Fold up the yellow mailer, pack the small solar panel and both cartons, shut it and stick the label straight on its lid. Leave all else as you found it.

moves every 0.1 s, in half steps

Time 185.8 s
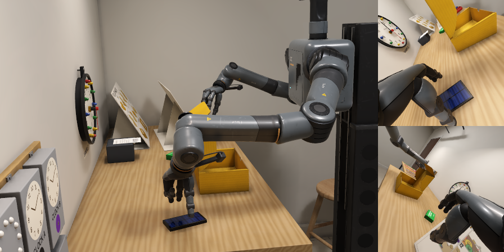C514 R521597712474587457454450426058t516509624i527583624m506583624r487540567e627588743 L488624518500600500539500408095t517510623i528400625m506399624r487460567e579570518

L501512498t500490501i499509500m500505500
L501514498i500501499m500505500
L501514498t500496500i500500499
L501514498t500496501m500504500
L502514501t500499500i500502500m500501500
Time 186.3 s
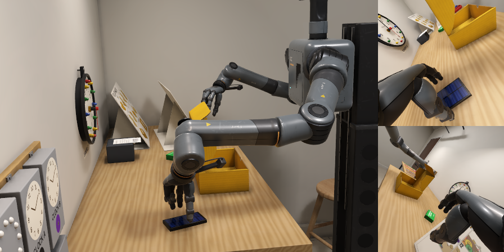C514 R521597712474587457454450426058t516509624i527583624m506583624r487540567e627588743 L488628517500600500539500408078t517500624i528406625m506406624r487460567e578571519

L502514501
L500516500
L500518500
L500522500
L500526500
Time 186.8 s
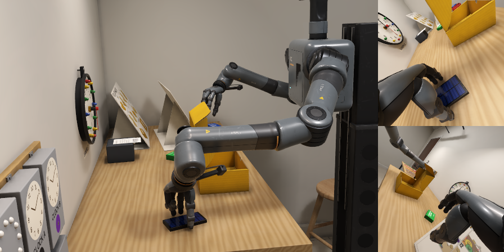C514 R521597712474587457454450426058t516509624i527583624m506583624r487540567e627588743 L488633517500600500539500408078t517501623i528406625m506406624r487460567e578572520

L500524500
L501518498
hold
Lm500499501
L501516498
L501514498t500498500m500501501
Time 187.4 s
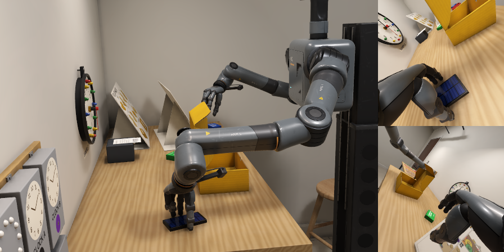C514 R521597712474587457455450426058t516509624i527583624m506583624r487540567e627588743 L488634518499600501539501408078t517501623i528406625m506406624r487460567e577573521

L501506498t500494501i500502500m500503501
L501502498t500490501i500504501m500505501r500500497
Lt500488501i500505501m500507501
L503502499i500504500m500506500r500500497
Lt501492500i500503500m500505500r500500497
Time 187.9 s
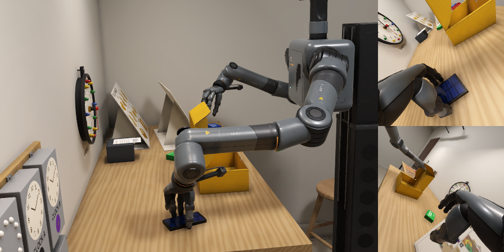C514 R521597712474587457454450426058t516509624i527583624m506583624r487540567e627588743 L488633517499600500539500408062t516490624i527412625m506413625r487460563e577573520

Lt501494499i500503499m500504499r500500497
Lt501493499i500504499m500504499r500500497
Lt500493499i500506499m500506499r500500497
Lt501489499i500507500m500508500
Lt501487499r500499498
Lt501484498i499508500m500509499
L500502500m500509499r500499499
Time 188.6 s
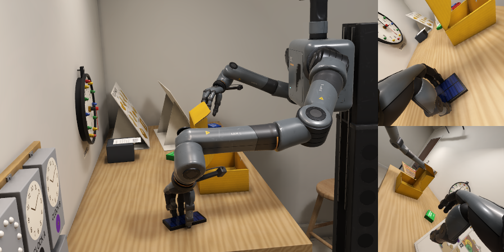C514 R521597712474587457454450426058t516509624i527583624m506583624r487540567e627588743 L488633517500600500539500408053t517486624i527417625m506417624r487458557e577573520

Li499508500r500499499
Lr500499499
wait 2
L500492500
L500482500
L500468500
L500462500
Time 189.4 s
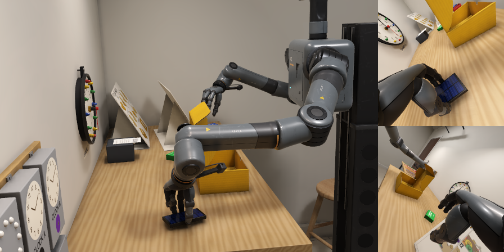C514 R521597712474587457454450426058t516509624i527583624m506583624r487540567e627588743 L488630517500600500539500408053t517486624i527417625m506417625r487458557e578572519

L500474500
hold
hold
hold
B499500501
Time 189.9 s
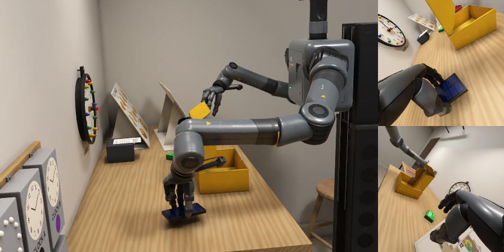C514 R521597712474587457454450426058t516509624i527583624m506583624r487540567e627588743 L488627517500600500539500408053t517486624i527417625m506417625r487458557e578571519

B490500509
B475500523
L507496498 B462498540
R512492496 L515492495 B455497552
R507494494 B456497549
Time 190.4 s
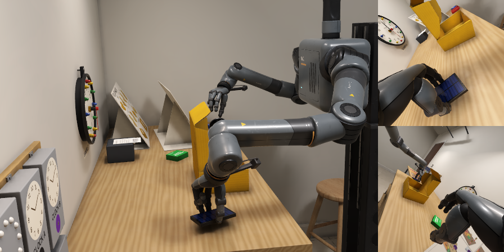C514 R529597702478587455461450423058t516509624i527583624m506583624r487540567e632588742 L514626506500600500547500412053t517486624i527417625m506417625r487458557e603571515

B465498536
R493506505 B481499520
L488502505
L489504503
R496502500
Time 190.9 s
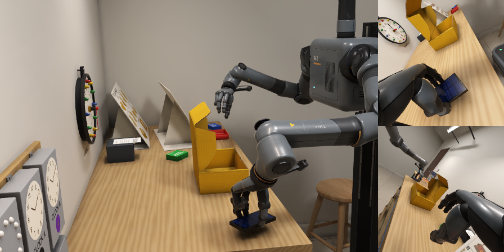C514 R534597695481587454466450420058t516509624i527583624m506583624r487540567e634588742 L532627498500600500553500415053t517486624i527417625m506417625r487458557e622571513

hold
L504496500
hold
hold
hold
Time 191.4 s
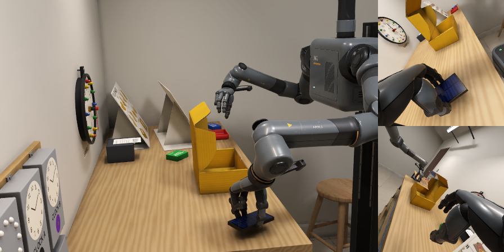C514 R534597696481587454466450420058t516509624i527583624m506583624r487540567e635588742 L532627498500600500553500415053t517486624i527417625m506417625r487458557e621571514

hold
L503492504
L502460517
L501428532500498500500
L506436556500486500500
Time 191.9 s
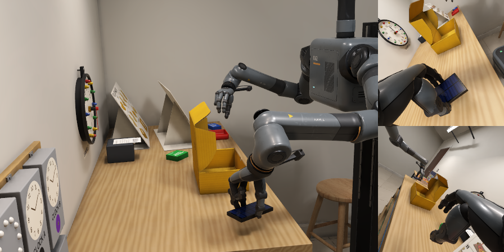C514 R534597695481587454466450420058t516509624i527583624m506583624r487540567e635588742 L532618502500600500553500415053t517486624i527417625m506417625r487458557e624569512

L514460580500474500500
L517476595500470500500
L518480601500470500500
L517484603502470501500
L517484603502468501500
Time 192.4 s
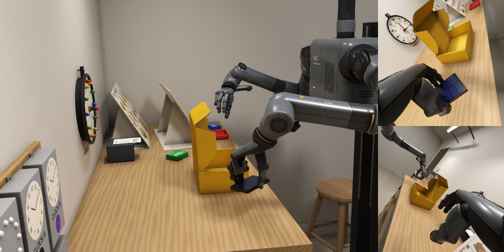C514 R534597695481587454466450420058t516509624i527583624m506583624r487540567e635588742 L536611527500600499574500433053t517486624i527417625m506417625r487458557e641569510

L517482603502468501500
L516482604502470501500
L512486604502470501500
L507488601503468499500
L498492601503468499500
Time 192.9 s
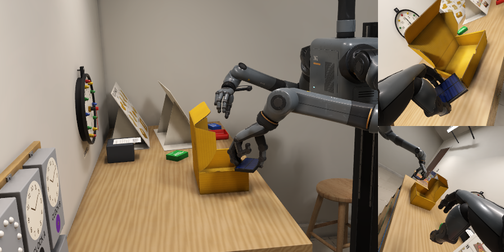C514 R534597695481587454466450420058t516509624i527583624m506583624r487540567e635588742 L540607556500600500591500458053t517486624i527417625m506417625r487458557e644572511

L491496602500468500500
L484498601500468500500
L480500601502468501500
L477502601502470501500
L476502603502470501500t500484498i500507499m500510498r500499500
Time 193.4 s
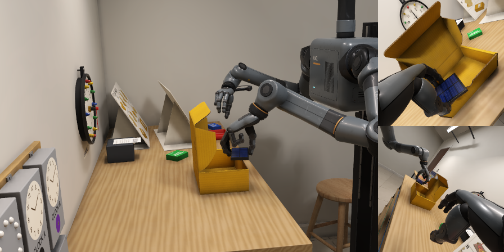C514 R534597695481587454466450420058t516509624i527583624m506583624r487540567e635588742 L536606584500600500599500487053t517486624i527417625m506417625r487458557e624585521

L478500604500468500500
L480500596499470502500
L487500559
L497500519502496501500
hold
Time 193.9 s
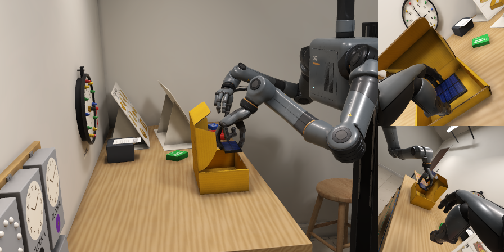C514 R534597696481587454466450420058t516509624i527583624m506583624r487540567e635588742 L532607603500600500600500506053t516487624i527417624m506417624r486457557e608591536

hold
hold
hold
hold
L500500500
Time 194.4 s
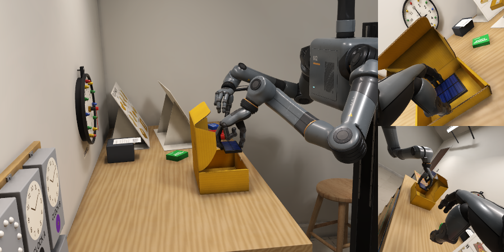C514 R534597696481587454466450420058t516509624i527583624m506583624r487540567e635588742 L532607603500600500600500506053t516487624i527417624m506417624r486457557e608591536

hold
hold
L500500500498500499500
hold
L481508510
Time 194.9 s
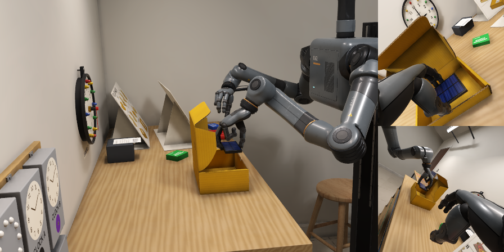C514 R534597695481587454466450420058t516509624i527583624m506583624r487540567e635588742 L532607603500600500600500506053t516487624i527417624m506417624r486457557e608591536

L448522529
L437544532
L453568520
L474580506t502484498i500507500
L489582499
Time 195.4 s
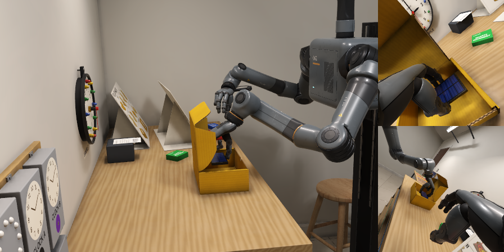C514 R534597696481587454466450420058t516509624i527583624m506583624r487540567e635588742 L520621609501600499600500506053t516487624i527417624m506417624r486457557e603593543

L499572497
L501550498
L502528501t501492499i500504500m500505499
Lt499500500i500500499m500500501
Lt500501500i500499500m500499500
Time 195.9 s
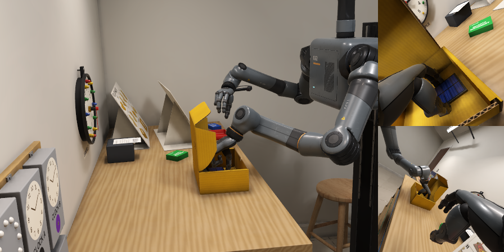C514 R534597696481587454466450420058t516509624i527583624m506583624r487540567e635588742 L520632609500600500600500506054t517488624i527417625m506417625r486457557e606595544

Lt500501500i500498500m500498500
Lt500501500i500498501m500498500
Lt500502500i500497500m500497500
Lt500511500i501492500m500491500r500501504
Lt500512500i501495500m500490500r500501505
Lm500491500r500501505
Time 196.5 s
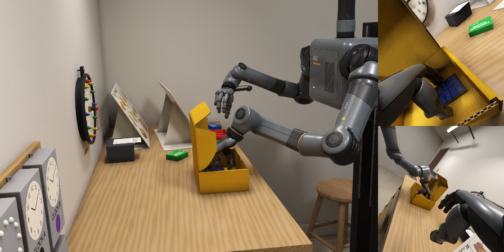C514 R534597695481587454466450420058t516509624i527583624m506583624r487540567e635588742 L520632608500600500600500506072t516497624i528408625m506408625r487458560e606596544

Lt500502500r500501505
Lt500498500r500501504
Lr500501503
Lr500501502
Lm500500499
Lm500501500
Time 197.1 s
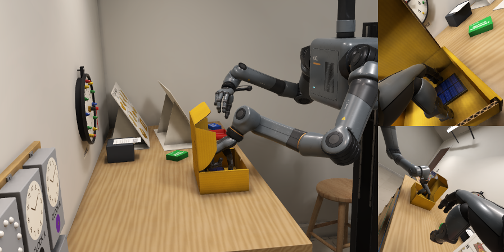C514 R534597695481587454466450420058t516509624i527583624m506583624r487540567e635588742 L520633608500600500600500506075t516498624i528409625m506404624r487460566e606596544

R491502495501508498500t500495500i501506500m500506500 L500482500m500502500e492492493
R476504485502522492500t500489500i501511500m500511500 L502450501m500503501e486486492
R467506480502532488500t500486500i501512500m500514500 L507424499t500497500i500501500m500502500e483486493
R464508478504536488500i501509500 L516410500t501491500i500504500m500504500r500500498e483486493
R462510477503538490500 L535414498t500499500i500501500m500501500r500500501e494488490
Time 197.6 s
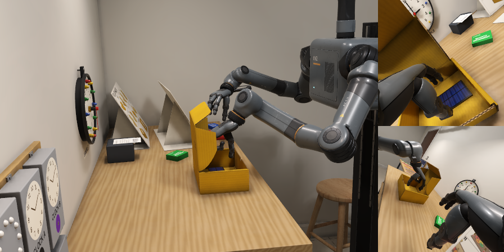C514 R526599691478590462443456430087t516495624i528598624m506598624r487540567e634587743 L522615608499600500600501506067t517493624i527411625m506408624r487460566e603593542

R462508477503538490500 L565432494t500503500i500499500m500501500r500500501e516496483
R465506477503536490500 L571452482502504501500r500500501e536500467
R465506477503536490500 L556468464503514506500
R461506475503536490500 L531480446506522510500i500499500
R460508474502536488500 L514488435507528513500
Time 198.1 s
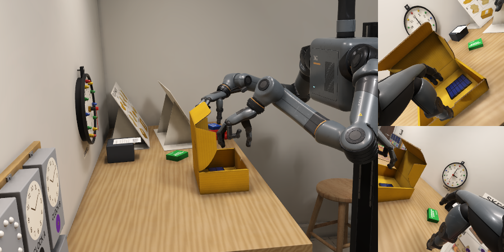C514 R516601686477593472419466453088t516494624i528599624m506599624r487540567e628588742 L536605599494600504600507494072t517497624i528409625m506409625r487460567e614591531

R460508476502536488500 L507490429508532515500
R462508477503536490500 L503490427507534517500
R462508477503536490500 L505490428507532517500
R460508476504536488500 L504490429508532515500
R460508476504536488500 L502490428508534515500
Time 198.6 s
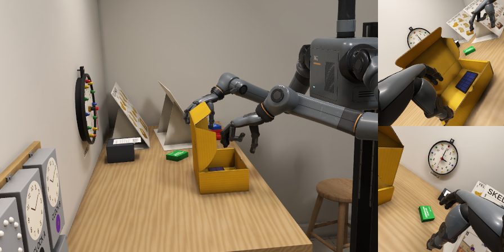C514 R505604680480596483404477483088t516494624i528599624m506599624r487540567e615596732 L536602580481597515591523465072t517498624i528409625m506409625r487460567e639578514

R460508476504536488500 L500490428508534515500
R461508479504534488500 L503490431508532515500
R465508481503532490500 L502492433508528515500e531416476
R465510481503532490500 L501492435508528515500e524466493
R463510480504534488500 L500490432508530515500e521534511
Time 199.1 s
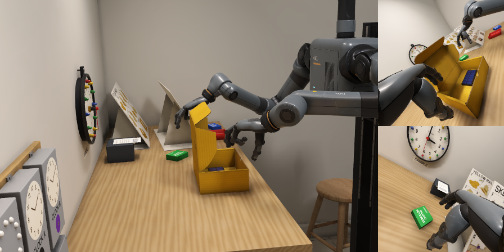C514 R495607675486599491402487515088t516494624i528599624m506599624r487540567e599600719 L536599560472592527572539443072t517498624i528409625m506409625r487460567e651557506

R461508479504534488500 L501490430508532515500e510570524
R460508476504534488500 L504490429509534514500e494568524
R460510476504536488500 L504492441509532514500e482550517
R461512479504536488500 L503496470
R464514483503534490500 L501500494502506501500
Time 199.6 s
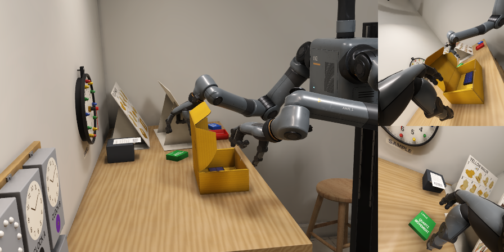C514 R485610669495600498412497547088t516494624i528599624m506599624r487540567e582596704 L537597546469586540553550432072t517498624i528409625m506409625r487460567e650571511

R469520486503530490500
R474532488502524492500
R482556491502514496500
R492566493
R498542499
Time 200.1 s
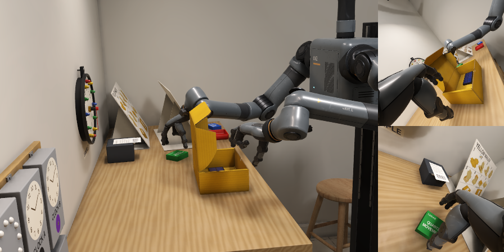C514 R480622667500600500420500560088t516494624i528599624m506599624r487540567e577594695 L537597547470586540553550432072t517498624i528409625m506409625r487460567e650571511

hold
hold
hold
hold
hold
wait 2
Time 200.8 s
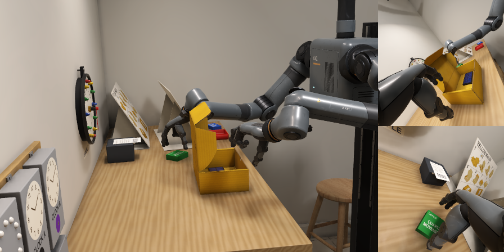C514 R480623667500600500420500560088t516494624i528599624m506599624r487540567e578595695 L537597547470587540553550431072t517498624i528409625m506409625r487460567e650571511

R507526504
R513552505500502500500
R510552503
R504538502
R500520500
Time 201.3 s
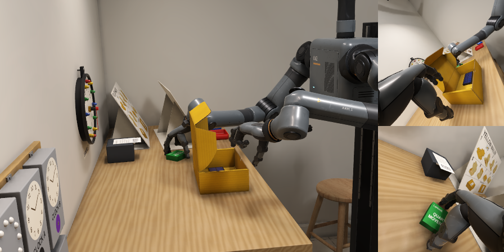C514 R482633668500600500421500561088t516494624i528599624m506599624r487540567e581597695 L537597547470587540553550431072t517498624i528409625m506409625r487460567e650571511

hold
hold
Rt500503500i500496500m500496500
Rt500505500i499494500m500494500
Ri499494500m500494500
Rt500504500i499494500m500494500
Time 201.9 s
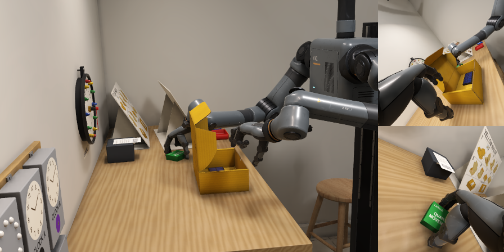C514 R482633668500600500421500561077t517499624i528592624m506593624r487540567e581597695 L537597547470587540553550431072t517498624i528409625m506409625r487460567e650571511

Rt500504500i499494500m500495500
Rt500505500i499494500m500495500
Rt500504500i499494500m500495500
Rt500504500i499494500m500495500
Rt500504500i499495500m500495500
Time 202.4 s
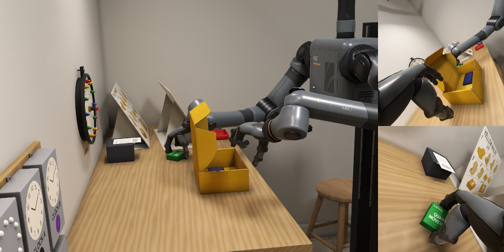C514 R482633668500600500421500561062t517505624i527582624m506584624r487540567e581597695 L537597547470587540553550431072t517498624i528409625m506409625r487460567e650571511

Rt500504500i499495500m500495500
Rt500504500i500495500m500495500
Rt500499500i500500501m500495500
Rt500502500i500499500m500500501
Rt501507500i500498500m500499500r500500498
Rt501512500i500495499m500497499r500500497
Rt501512500m500496499r500500497
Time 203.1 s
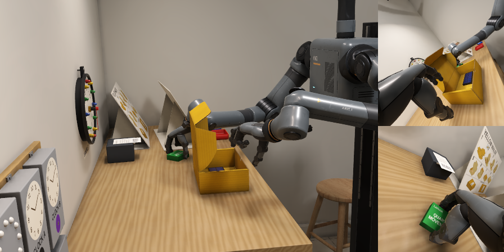C514 R482633668500600500421500561056t517508624i527580625m506580625r487540565e581597695 L537597547470587540553550431072t517498624i528409625m506409625r487460567e650571511

Rt500512500i499493500m500494499r500500497
Rr500500497
Rr500500497
Ri500494499r500500497
hold
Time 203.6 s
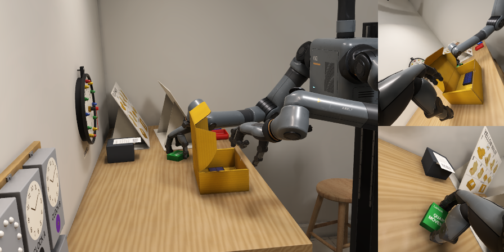C514 R482633668500600500421500561055t516508624i526579625m506580625r487541560e581597695 L537597547470587540553550431072t517498624i528409625m506409625r487460567e650571511

R500494500m500495499r500501497
R500470500e492492507
R502440501
R509422500t501512499r500501499
R522418498
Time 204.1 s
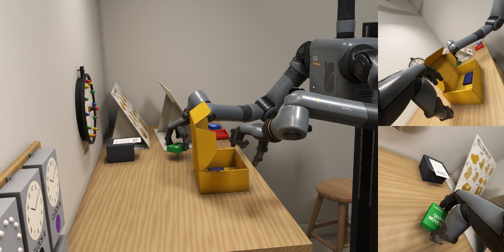C514 R482622668500600500421500561055t516508624i527579625m506580625r487542557e579596696 L537597547470587540553550431072t517498624i528409625m506409625r487460567e650571511

R548434494500492500500
R575456492500486500500
R592472493501484498500e547526530
R601478491501484498500e554526531
R601480489498484499500e556526528
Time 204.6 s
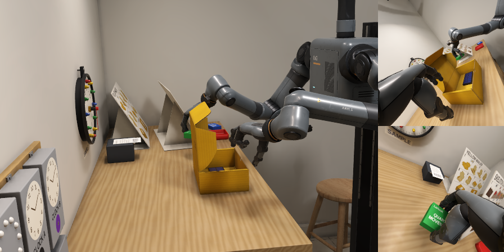C514 R503610665499600500414499551055t516508624i527579625m506580625r486542557e589601702 L537597547470587540553550431072t517498624i528409625m506409625r487460567e650571511

R601480489499484497500
R600480488501482498500
R595482483501482498500
R583486472501484498500
R567488459501484498500
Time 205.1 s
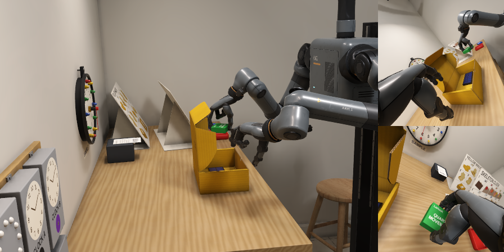C514 R528605661499600500407499537055t516508624i527579625m506580625r486542557e603606707 L537597547470587540553550431072t517498624i528409625m506409625r487460567e650571511

R547494439499482497500
R526498423499482497500e481500472
R510502410500482500500e466496461
R499504402500482500500e461496450
R494504397498484499500t502511500e462494441
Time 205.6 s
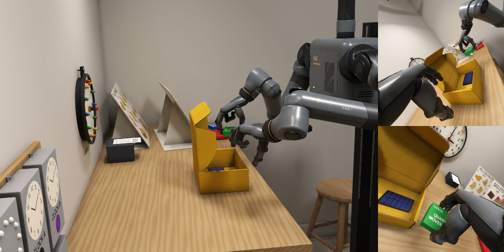C514 R535604639499600501402499520055t516508624i527579625m506580625r486542557e597606698 L537597547470587540553550431072t517498624i528409625m506409625r487460567e650571511

R494504397498484499500e464490440
R494504397500482500500e468486442
R494504397500482500500e470484441
R496504398497482501500e473482440
R494504397497482501500
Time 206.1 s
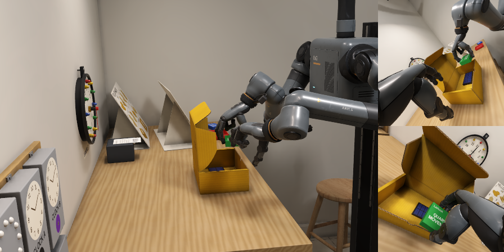C514 R533606610500600501400500504055t517508624i527579625m506580625r486542557e588602681 L537597547470587540553550431072t517498624i528409625m506409625r487460567e650571511

R494504397499484502500
R495506404500484500500e462464457
R497504442498490499500e466472484
hold
hold
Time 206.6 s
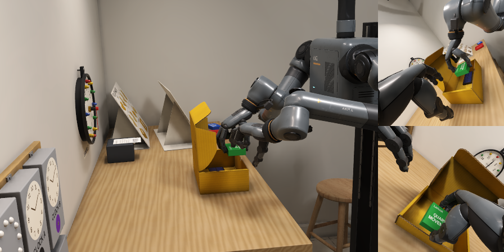C514 R532607591500600501400500494055t517508624i527579625m506580625r486542557e581596671 L537597546470587540553550432072t517498624i528409625m506409625r487460567e650571511

hold
R500500500
hold
R484508487e484486500
R455524469500498500500e455460499
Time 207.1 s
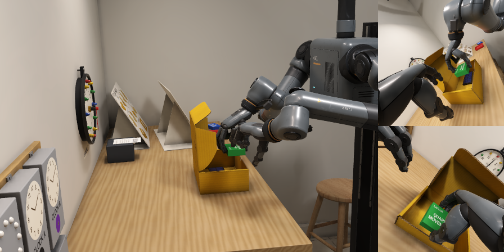C514 R531607590500600500400500494055t517508624i527579625m506580624r486542557e580595672 L537597547470587540553550431072t517498624i528409625m506409625r487460567e650571511

R444546465t500511500e444450504
R455570478e462468511
R473582492e492496511
R489582499e510512507
R500568500
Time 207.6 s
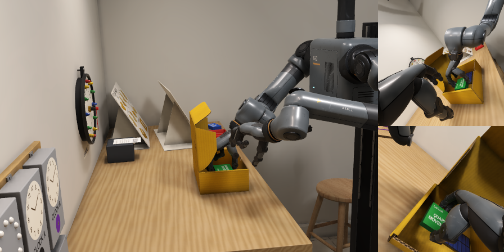C514 R520626585500600500400500494055t517508624i527579625m506580624r486542557e573589673 L537597547470587540553550431072t517498624i528409625m506409625r487460567e650571511

R502546501
R500526500t500506500i500497500m500497500
Rt501500500i500500501m500499500
Rt500499500i500501500m500501500
Rt500499500i500501500m500502500
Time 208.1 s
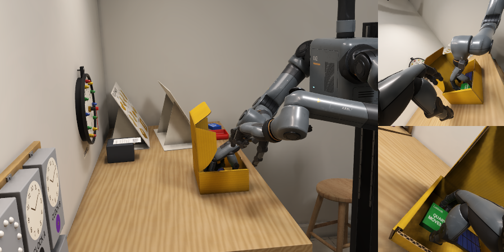C514 R520632585500600500400500493058t517506624i527580625m506581625r486542557e574590673 L537597547470587540553550431072t517498624i528409625m506409625r487460567e650571511

Rt500498500i500502500m500503500
R500500500t500498500i500503500m500503500
Rt500492500i501511500m500510500r500499504
Rt500494500r500499505
Rt500498500r500499505
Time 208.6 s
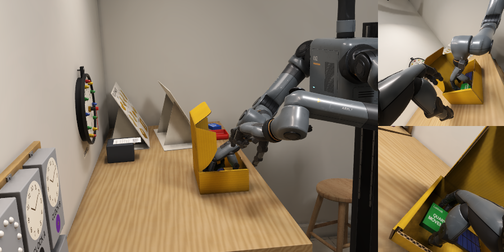C514 R520632585500600500400500493074t517500624i528591625m506590625r487541560e574590673 L537597547470587540553550431072t517498624i528409625m506409625r487460567e650571511

Rr500499505
Rr500499505
hold
hold
R502466501
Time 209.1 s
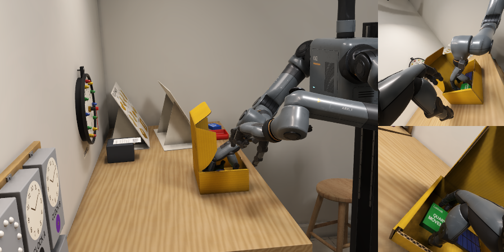C514 R520632585500600500400500493075t517501624i528592625m506592625r487540566e574590673 L537597547470587540553550431072t517498624i528409625m506409625r487460567e650571511

R505432503
R512414502
R524412506e474474506
R550424513e463464526
R569446528e463462539
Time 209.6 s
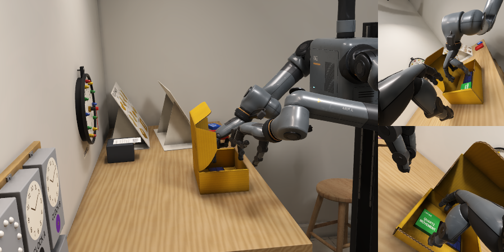C514 R527611586499600499400499493075t517501624i528592625m506592625r487540567e569585675 L537597547470586540553550432072t517498624i528409625m506409625r487460567e650571511

R561466551501498498500e473476558
R541480572499496497500e492496573
R520492590499496497500e509508589
R504498602499496497500e519510603
R499502606498494499500e527506610
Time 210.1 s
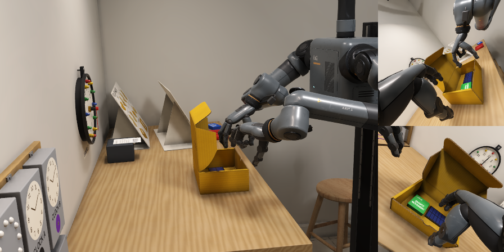C514 R536606607500600498400500490075t517501624i528592625m506592625r487540567e568583697 L537597547470586540553550431072t517498624i528409625m506409625r487460567e650571511

R498502608498494499500e535500612
R499502606499496497500e546496609
R500502605499496497500t500499500i500501500m500501500e559496602
R499500604498496499500
R496502605498496499500m500501500
